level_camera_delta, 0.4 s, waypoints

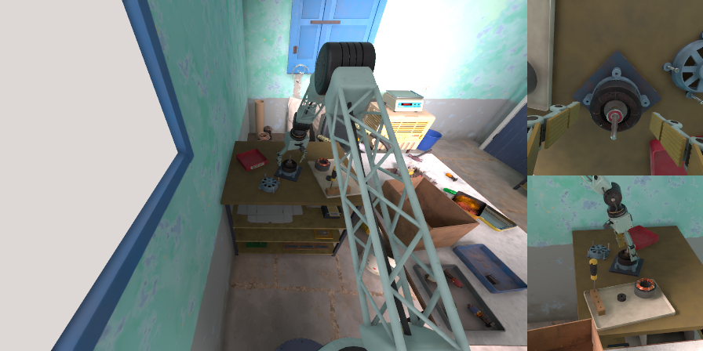R 176 739 992, -7 96 27, -97 0 -25, 133. Base. Camera 837, 0 66 75, 100 0 0

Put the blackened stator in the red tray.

R500529499500500500500 B500500500
